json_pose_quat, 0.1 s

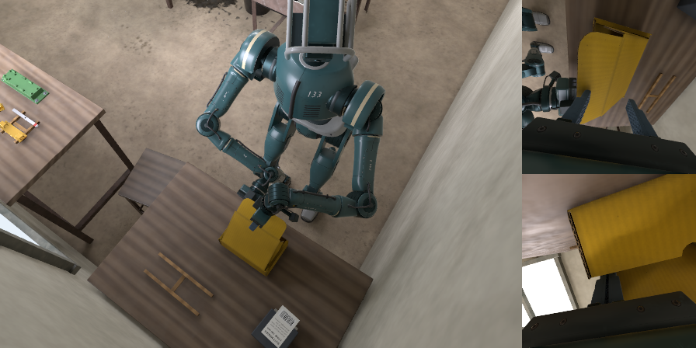R 524 7 893, 98 -4 -19, 5 100 5, 2. L 517 104 1018, 21 -23 -95, 98 -1 22, 64. Base. Camera 830 361 2227, -34 -26 -90, -56 83 -2
{"right": {"position": [0.524, 0.007, 0.893], "rotation": [0.636, 0.034, 0.771, 0.001], "gripper": 0.002}, "left": {"position": [0.517, 0.104, 1.018], "rotation": [0.158, 0.710, 0.686, -0.005], "gripper": 0.064}, "base": [0.000, 0.000, 0.000]}

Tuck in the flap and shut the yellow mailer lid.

{"right": {"position": [0.524, 0.007, 0.894], "rotation": [0.630, 0.037, 0.776, 0.001], "gripper": 0.000}, "left": {"position": [0.511, 0.104, 0.992], "rotation": [0.144, 0.710, 0.689, -0.020]}}
